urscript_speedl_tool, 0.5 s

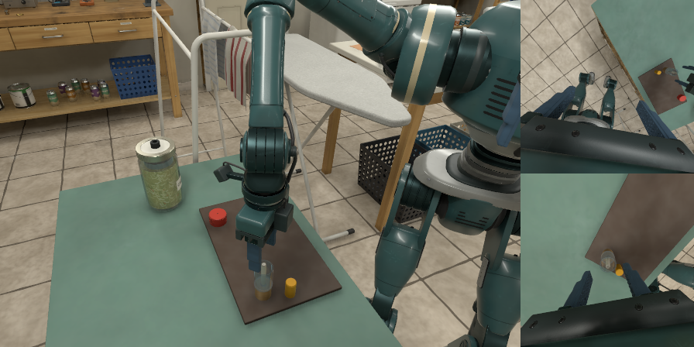R 10 466 416, 0 100 0, 40 0 91, 56. L 345 196 333, 0 100 0, -92 0 40, 110. Base. Camera 598, 1 58 81, 100 -1 0

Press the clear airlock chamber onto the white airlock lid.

speedl(in_tool([-0.012, -0.004, 0.016, -0.01, 0.00, -0.01]), a=5) # right
rq_move(126) # right
speedl(in_tool([0.000, 0.000, 0.000, 0.00, 0.00, 0.00]), a=5) # left
rq_move(0) # left
set_base([0.000, 0.000, 0.000])
